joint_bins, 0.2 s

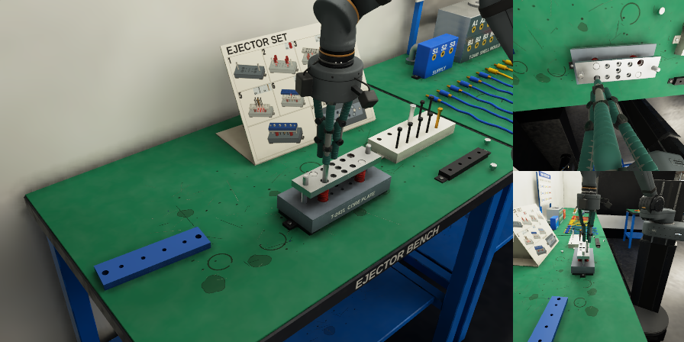R joints 23 13 27 98 -18 65 -33, 504 -284 159, 0 -1 -100, -35 -93 1, 15. Torso joints 761. Base. Camera 790 575 722, -13 -82 -56, -99 16 0

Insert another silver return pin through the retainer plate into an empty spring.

127 130 133 133 132 116 132 16 128 128 128 128
